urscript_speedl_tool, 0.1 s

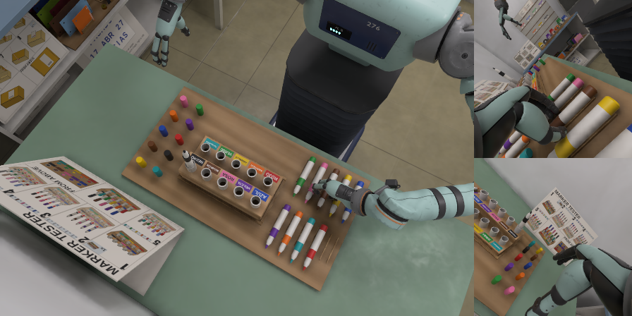R -159 666 520, 0 100 0, -54 0 -84, 81, tips 13 -10 103, 18 89 104, 3 90 105. L 226 896 221, -15 98 9, 85 17 -49, 25, tips 12 -21 104, 17 -59 105, 3 -59 105. Base. Camera 922, -2 94 34, 100 2 0

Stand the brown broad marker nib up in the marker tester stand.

speedl(in_tool([-0.004, -0.001, 0.001, 0.00, 0.00, 0.00]), a=5) # right
rq_move(0) # right
set_thumb([0.000, 0.000, 0.000]) # right
set_index([0.000, 0.000, 0.000]) # right
set_middle([0.000, 0.000, 0.000]) # right
speedl(in_tool([-0.003, -0.002, 0.004, 0.00, 0.00, 0.00]), a=5) # left
rq_move(171) # left
set_thumb([0.000, 0.000, 0.000]) # left
set_index([0.000, 0.000, 0.000]) # left
set_middle([0.000, 0.000, 0.000]) # left
set_base([0.000, 0.000, 0.00])
